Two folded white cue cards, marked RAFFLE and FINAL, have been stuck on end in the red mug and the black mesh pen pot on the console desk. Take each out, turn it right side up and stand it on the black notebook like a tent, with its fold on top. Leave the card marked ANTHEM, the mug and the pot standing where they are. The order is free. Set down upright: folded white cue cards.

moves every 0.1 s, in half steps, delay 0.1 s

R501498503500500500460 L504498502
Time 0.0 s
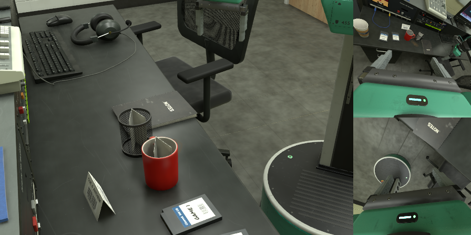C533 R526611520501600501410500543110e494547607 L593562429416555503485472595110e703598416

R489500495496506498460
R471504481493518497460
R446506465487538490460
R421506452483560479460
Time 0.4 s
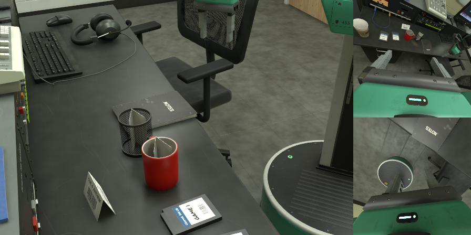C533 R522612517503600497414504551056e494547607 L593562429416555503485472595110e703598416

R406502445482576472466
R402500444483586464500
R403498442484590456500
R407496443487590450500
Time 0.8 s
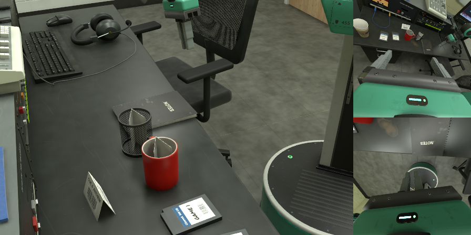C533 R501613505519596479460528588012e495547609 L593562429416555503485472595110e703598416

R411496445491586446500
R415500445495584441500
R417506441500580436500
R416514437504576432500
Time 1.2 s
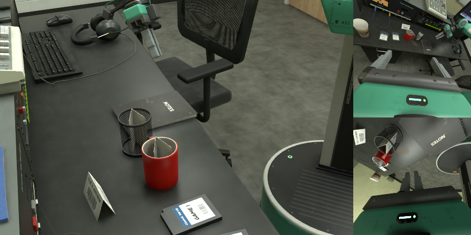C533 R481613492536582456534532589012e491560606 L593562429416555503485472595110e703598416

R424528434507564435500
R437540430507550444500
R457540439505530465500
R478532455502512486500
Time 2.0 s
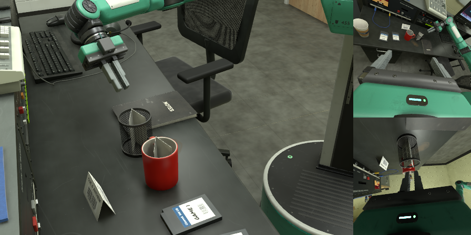C533 R463624473548565441578499563012e488597583 L593562429416555503485472595110e703598416

hold
hold
R505496504 L504498502
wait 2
R502496501
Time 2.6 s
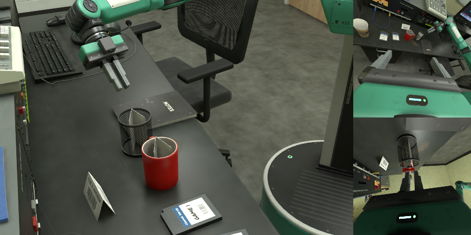C533 R463624474548565441578500563012e488596584 L593562429416555503485472595110e703598416

hold
R505498498
R517498486
R529502474
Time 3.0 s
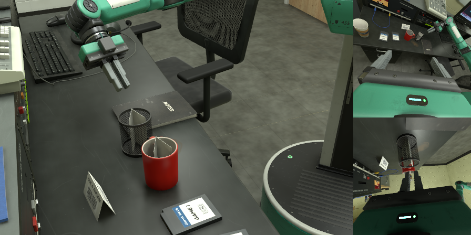C533 R464624473548565441578500563012e488596584 L593562429416555503485472595110e703598416

R539508462500498500500
R544512456498496499500
R538520458
R532528468499498502500
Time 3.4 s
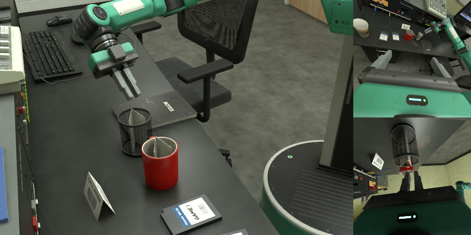C533 R472626464549564442576500564012e489600579 L593562429416555503485472595110e703598416

R521532483
R510530493
R504526500
R504520502e502504496
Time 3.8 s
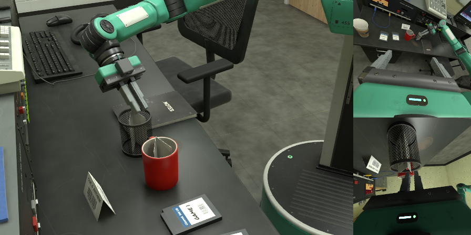C533 R475634461549565442576500565012e490604576 L593562429416555503485472595110e703598416

R502510501
hold
hold
R504496502500500500488
hold
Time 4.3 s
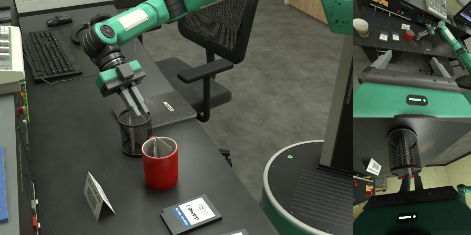C533 R475636461549565442576500565012e490605576 L593562429416555503485472595110e703598416

hold
R502498501
R502494501
R502478501
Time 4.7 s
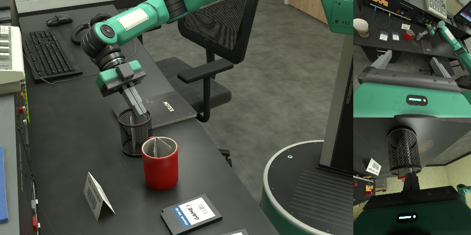C533 R475636461549565442576500565000e490604576 L593562429416555503485472595110e703598416

R502458501
R504432502
R504410502
R504396502
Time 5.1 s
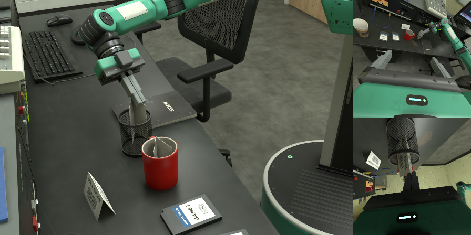C533 R475625461549565442576500565000e489602576 L593562429416555503485472595110e703598416

R504398506500498504500
R508426532502490529500
R513460560503478558500
R515492579507466578500
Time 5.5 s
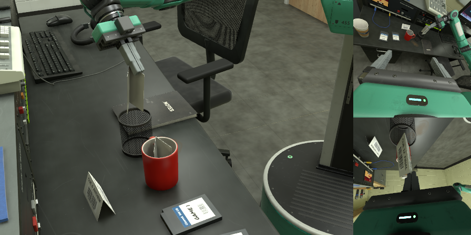C533 R476608465542572445572511569000e487594577 L593562429416555503485472595110e703598416

R516516583512460586500
R514530583518456587500
R513538584526452586500
R511542584533450583500
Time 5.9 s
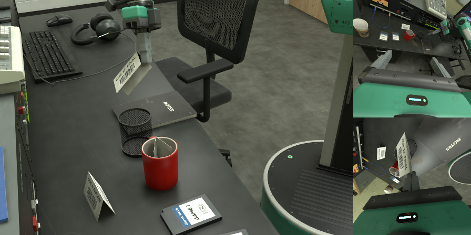C533 R478612483503592461530537588000e487579594 L593562429416555503485472595110e703598416

R512548586540450579500
R512554586546452575500
R512562586552454571500
R512574582556460566500
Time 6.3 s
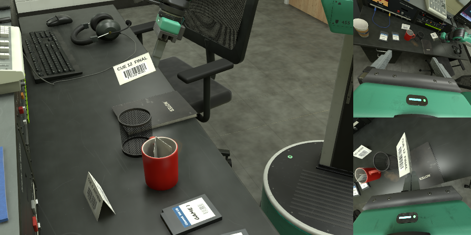C533 R480623502459589482478510597000e490567603 L593562429416555503485472595110e703598416

R513584576555466559500
R512588558539478539500
R511586540522488520500
R506570522509496509500
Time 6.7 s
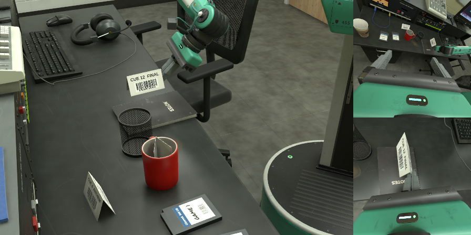C533 R483642516431573497461467586000e490574602 L593562429416555503485472595110e703598416

R504548511
R503524503
hold
hold
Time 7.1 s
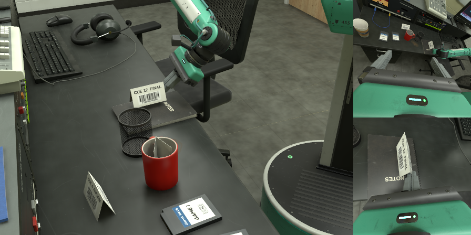C533 R483651518430571498461464585000e490580601 L593562429416555503485472595110e703598416

hold
hold
hold
R501496498
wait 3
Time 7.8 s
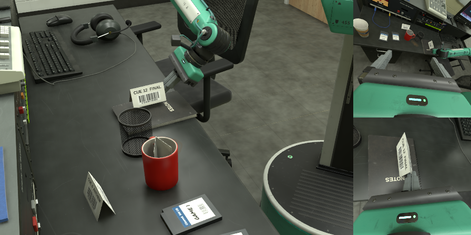C533 R483651518430571498461464585000e490580601 L593562429416555503485472595110e703598416

R502502501
R503506503
R503508503
R502508501
R502508501
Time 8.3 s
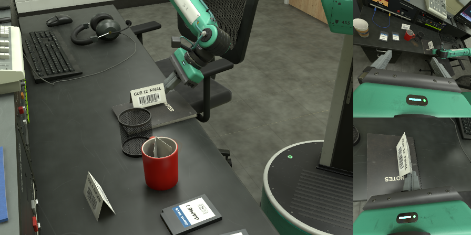C533 R483652518430571498461464585000e490581601 L593562429416555503485472595110e703598416

R502508501
R502510501502500501500
R502510501
R502498501500500500500
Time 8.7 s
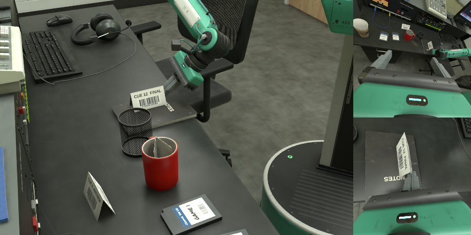C533 R483654518429571498462464585000e490582600 L593562429416555503485472595110e703598416

hold
hold
hold
hold
hold
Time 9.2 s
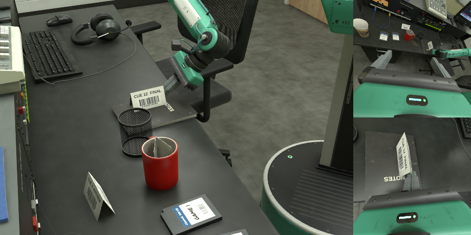C533 R483654518429571498462464585000e490582600 L593562429416555503485472595110e703598416

R504498502500498500512
hold
hold
hold
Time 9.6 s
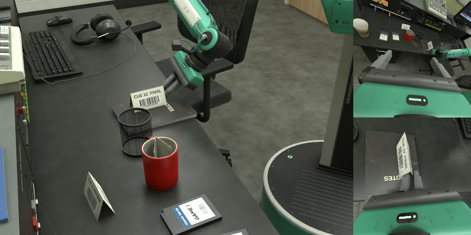C533 R483654518430571497461464585012e490582600 L593562429416555503485472595110e703598416

R507496503
R522494510
R534476508497502501500
R537444496489506500500
R529420474470514498500
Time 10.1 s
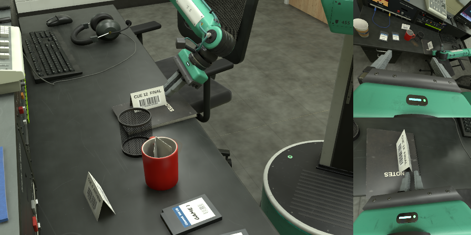C533 R487652519429571497461465585012e490582601 L593562429416555503485472595110e703598416

R517416451442524494500
R508422433421532487500
R501430424415536480500
R497440422417536470500
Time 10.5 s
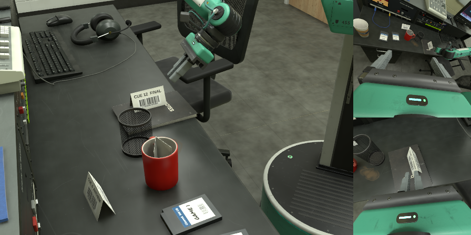C533 R491635509431570481476503597012e490575602 L593562429416555503485472595110e703598416

R495448421419534462500
R494452421421534456500
R494456419427534448500
R493462416432532441500
